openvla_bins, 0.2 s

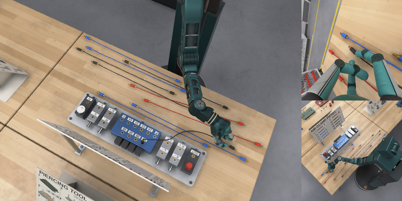R 375 197 1238, 53 68 50, -62 -9 78, 29, tips 0 29 107, 17 10 152, -17 10 152. Base. Camera 1233, 2 -44 -90

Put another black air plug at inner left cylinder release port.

132 132 130 131 126 131 50 128 128 128 128 128 128 128 128 128 128 128 128
